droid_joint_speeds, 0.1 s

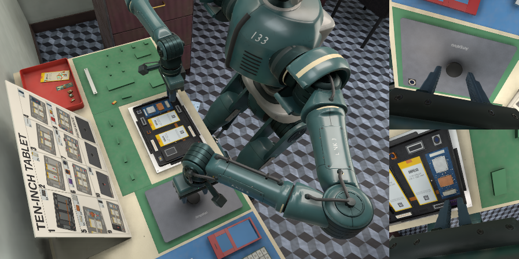R joints 88 33 -97 129 -96 85 -82, 308 -83 902, 0 0 -100, -4 -100 0, 15. L joints 92 65 -102 119 86 -81 -35, 387 269 896, 0 0 -100, 100 1 0, 54. Torso joints 375. Base. Camera 557 536 1693, -28 -48 -83, -90 43 5

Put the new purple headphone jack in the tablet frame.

[-0.07, 0.05, -0.09, 0.11, -0.17, -0.06, -0.04, 0.93, 0.00, 0.00, 0.00, 0.01, 0.00, 0.00, 0.01, 0.51, 0.000, 0.000, 0.000, 0.00]
